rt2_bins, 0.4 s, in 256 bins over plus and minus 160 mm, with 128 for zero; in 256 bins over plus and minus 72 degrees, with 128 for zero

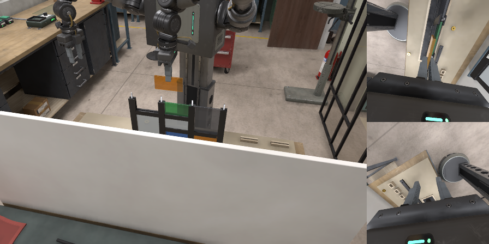R 409 -381 1185, 1 0 -100, -100 1 -1, 41. L 426 113 1218, -1 0 -100, 97 25 -1, 5. Base. Camera 1230 564 1722, -71 -34 -62, -44 90 1

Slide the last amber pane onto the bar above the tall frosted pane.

0 128 128 128 128 128 128 160 154 81 128 128 128 128 255 128 128 128
